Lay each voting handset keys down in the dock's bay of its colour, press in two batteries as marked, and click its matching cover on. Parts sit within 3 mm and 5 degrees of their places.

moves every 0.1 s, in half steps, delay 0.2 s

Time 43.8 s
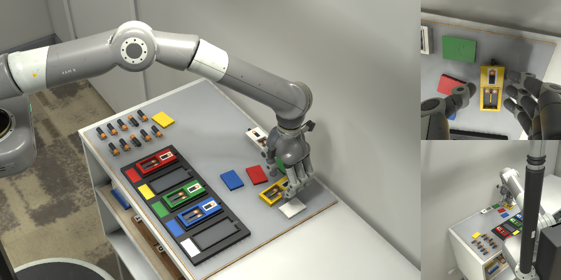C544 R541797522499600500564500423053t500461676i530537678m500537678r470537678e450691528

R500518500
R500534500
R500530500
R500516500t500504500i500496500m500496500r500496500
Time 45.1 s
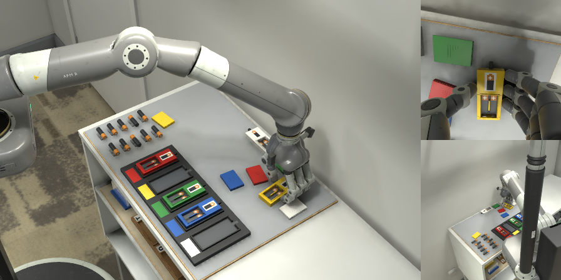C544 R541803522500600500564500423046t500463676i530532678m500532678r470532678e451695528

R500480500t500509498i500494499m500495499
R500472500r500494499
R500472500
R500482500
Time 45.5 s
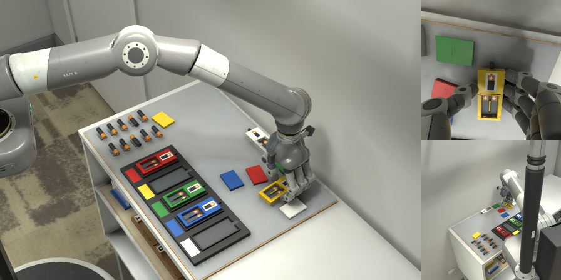C544 R541801522500600500564500423044t500465676i530532678m500532678r470532678e451693528

R500490500
hold
hold
hold
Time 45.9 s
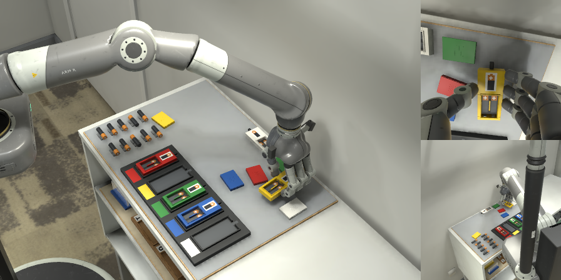C544 R541797522500600500564500423044t500465676i530532678m500532678r470532678e450690528

R486486501
R470472502500502500500
R445468508e471422530
R425474510500504500500e460412536
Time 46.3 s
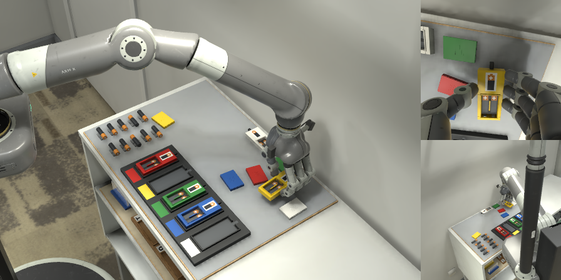C544 R540796522500600500564500423044t500465676i530532678m500532678r470532678e450688529

R410480510
R397488513500504502500
R385496515498506502500
R381500516498506502500
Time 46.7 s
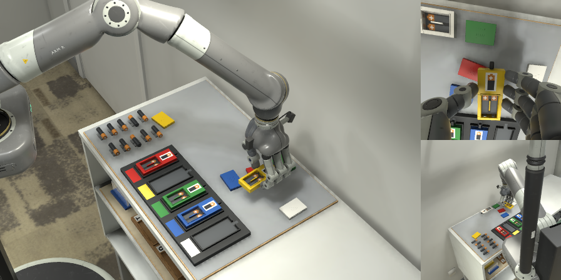C544 R525790524501600500562500422044t500465676i530532678m500532678r470532678e441669535

R379500516500504502500
R377500515500504502500
R376502513498506502500
R379508514498506502500
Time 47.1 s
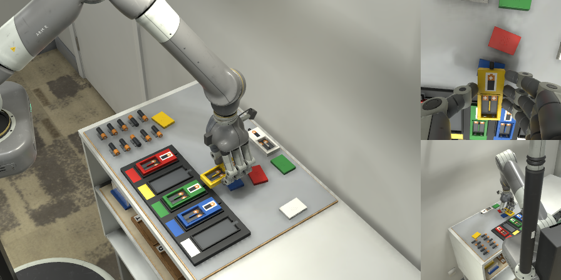C544 R495790528501600500558500419044t500465676i530532678m500532678r470532678e425648540

R393516514500504502500
R425524510500504502500
R458524504
R482516503
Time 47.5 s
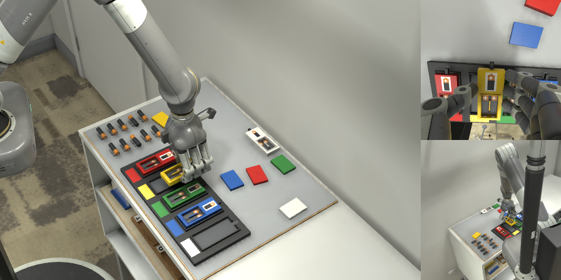C544 R470792531501600500555499417044t500465676i530532678m500532678r470532678e417640542

R494506501
R498502500500500502500
hold
R500500500
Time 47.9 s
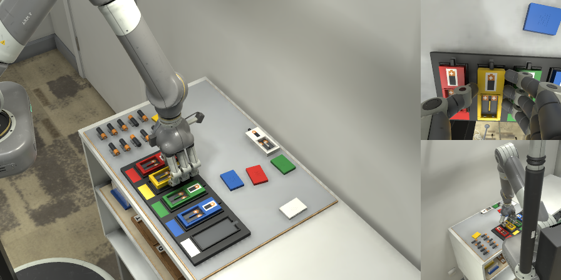C544 R466795532501600500555500416044t500465676i530532678m500532678r470532678e418640542

hold
R500502498
R500512498
R500518500
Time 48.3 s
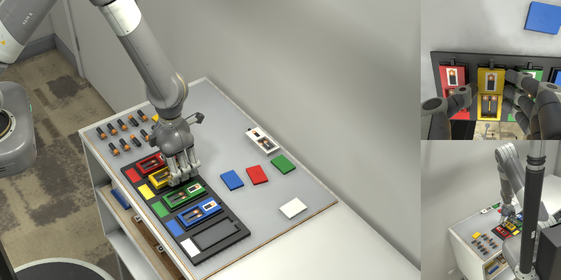C544 R466796532500600500555500416044t500465676i530532678m500532678r470532678e418641542

R498516500
R498510500t500506499i500496499m500497499r500496499
Rt500501500i500499500m500499500r500499500
R500502500t500499500i500501500m500501500r500501500
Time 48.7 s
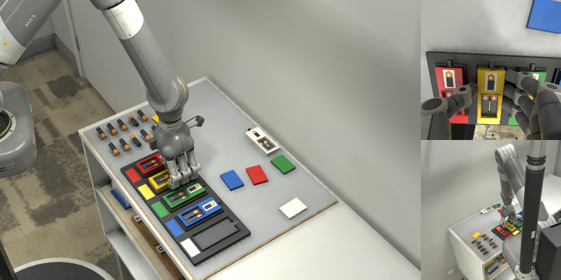C544 R466799532500600500555500416044t500465676i530532678m500532678r470532678e420643542

Rt500498500i500503500m500503500r500503500
Rt500497500i500504500m500504500r500504500
hold
Rm500503500r500503500
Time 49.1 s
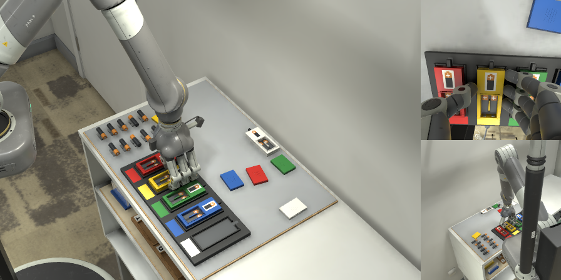C544 R466799532500600500555500416047t500463676i530534678m500534678r470533678e420643542

Ri500502500
hold
hold
R500484500
R502468500500498500500t500496500i500504500m500504500r500504500
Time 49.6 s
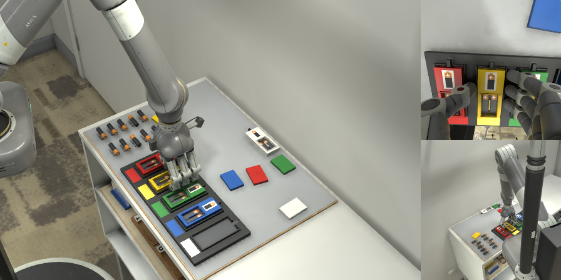C544 R466799532500600500555500416052t500461676i530537678m500537678r470537678e420643542

R509464504500492500500t500488500i500512500m500512500r500513500
R521470514500482500500t500480500i500520500m500520500r500520500
R547478526500462500500t500474500i500526500m500526500r500526500
R568484538500446500500t500474500i500526500m500526500r500526500
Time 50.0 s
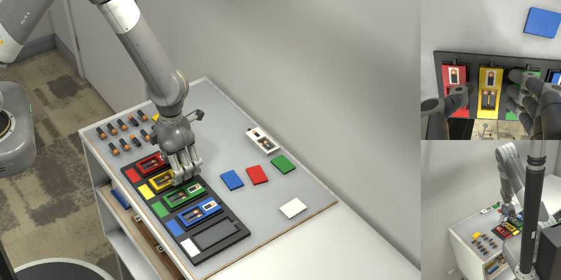C544 R468793532500600500559500419064t500455676i530543678m500543678r470544678e417640542

R575492543498440500500i500519500m500519500r500519500
R577496543500438500500t500487499
R575500545500438500500r500504499
R577500543500440500500
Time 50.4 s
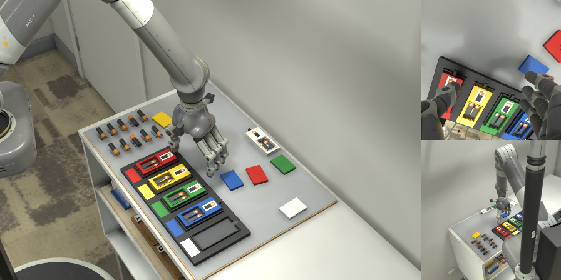C544 R482790541500600500586500450119t500429676i530571679m500572679r470572679e420643542

R575500543500440500500
R577500543502440500500t500498500
R577500543502440498500
R577502543502440498500
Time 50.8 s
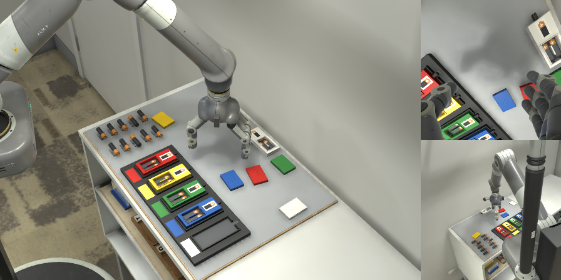C544 R499790550499600499600501495125t500425676i530573678m500573679r470574678e428651542

R573512543502440498500
R568524540500444498500
R550532527500460500500
R527532515502478500500
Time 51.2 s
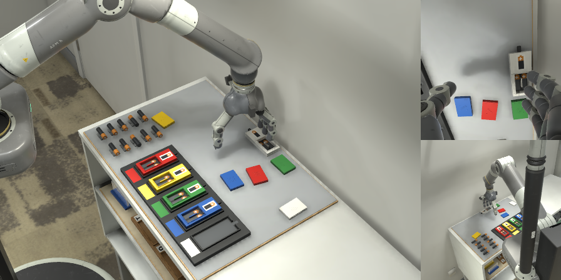C544 R516792560500600500591501541127t500423676i530573678m500573679r470574678e437664540

R511522506502490498500
R504508501
R500502502
hold
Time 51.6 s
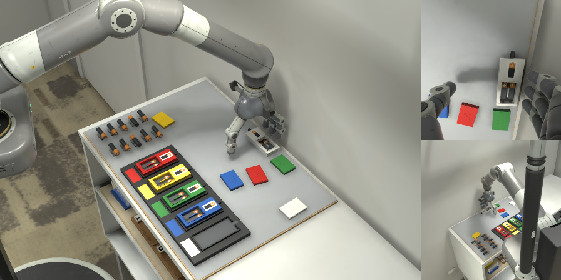C544 R522797563499600500583501556127t500423676i530573678m500574679r470574678e442675540

hold
hold
R502516500
R504532499
R502530500
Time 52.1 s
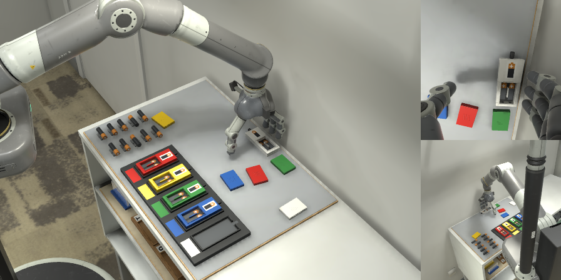C544 R522798563500600500583500555127t500423676i530573678m500574679r470574678e443676541

R502514502t500505500i500497499m500497499r500495500
R500504500t500513500i500489499m500490499r500487500
Ri500489499m500489499r500487500
Ri500487500m500488500r500487500
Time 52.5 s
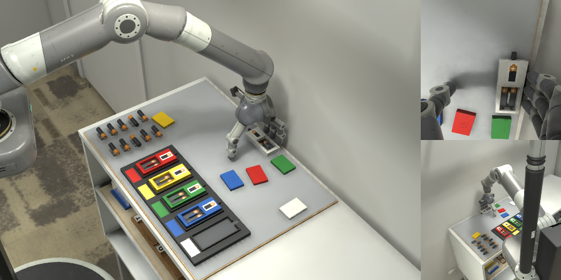C544 R523803563500600500583500555126t500424676i530573678m500573678r470573678e444679541

Rt500505500i500487500m500487500r500487500
R498500500t500504500i500486500m500487500r500487500
Rt500506500i500487500m500487500r500487500
Rt500508500i500487500m500488500r500488500
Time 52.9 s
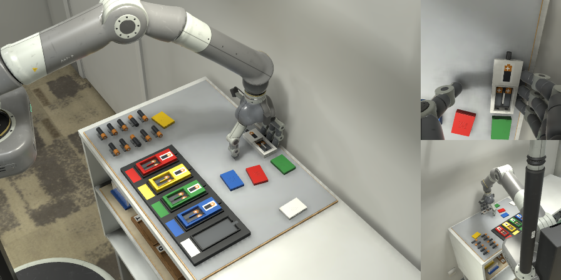C544 R523803563500600500583500555100t500435676i530559678m500559678r470558678e444679541

Rt500510500i500495500m500495500r500495500
Rt500510500i500495500m500495500r500495500
Rt500510500m500496500
Rt500506500i500500501m500500501r500500501
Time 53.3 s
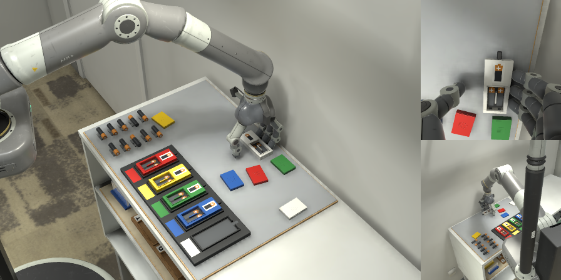C544 R523803563500600500583500555080t500442676i530544678m500545678r470544678e444679541

Rt500502500i500497500m500498500r500497500
Rt500505500i500495500m500495500r500495500
Rt500509499i500493499m500493499r500493499
Rt500510499
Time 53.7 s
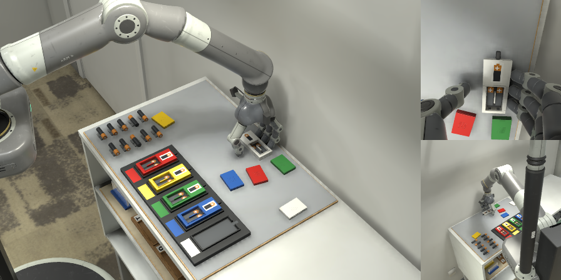C544 R523803563500600500583500555070t500450676i530543678m500543678r470543678e444679541

Rt500506499i500494499m500495499r500494499
Rt500506500i500493500m500494500r500494500
Rt500506500i500493500m500494500r500493500
Rt500507499i500494500m500494500r500494500
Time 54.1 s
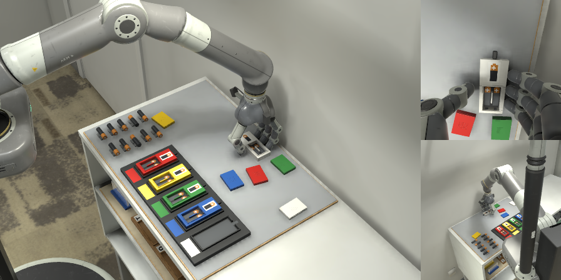C544 R523803563500600500583500555055t500458675i530537677m500537677r470536677e444679541

Rt500507499i500494500m500494500r500494500
Rt500507499i500494500m500494500r500494500
R500498500t500507499i500494499r500494499
R500490500t500508499i500494499m500495499r500494499
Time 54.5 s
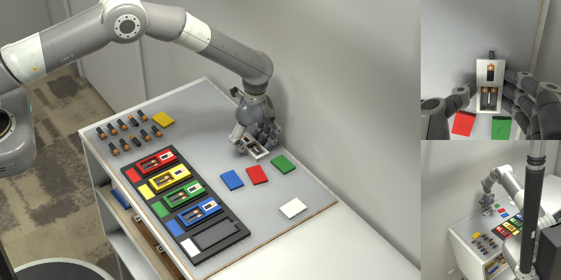C544 R523803563500600500583500555044t500463675i530530678m500530678r470530678e444679541

R500480500m500495499r500494499
R500472500t500509498
R500472500
R500480500
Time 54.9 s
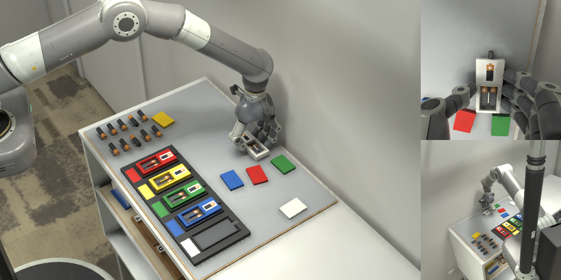C544 R523800563500600500583500555044t500462675i530529678m500529678r470529678e443676541

R500490500
hold
hold
hold
